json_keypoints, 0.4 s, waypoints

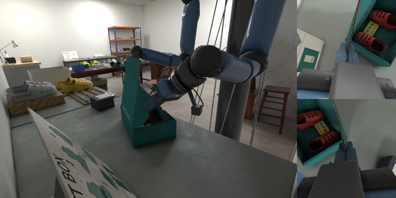R 512 -217 193, 56 50 -66, 78 -59 22, 6. L 577 151 192, 36 -66 -66, -93 -29 -22, 6. Base. Camera 798 557 387, -44 -83 -34, -87 49 -4
{"right": {"points": [444.9, -276.9, 272.1, 502.2, -209.6, 189.8, 522.5, -225.1, 195.5]}, "left": {"points": [533.4, 229.9, 271.5, 564.5, 147.4, 189.1, 588.8, 155.0, 194.7]}, "base": [0.0, 0.0, 0.000]}

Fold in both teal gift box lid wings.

{"right": {"points": [402.9, -228.2, 254.9, 488.1, -184.8, 181.7, 497.4, -202.2, 184.9]}, "left": {"points": [478.3, 198.3, 254.3, 543.2, 128.5, 180.8, 558.0, 141.6, 184.1]}, "base": [0.3, 0.0, 0.000]}
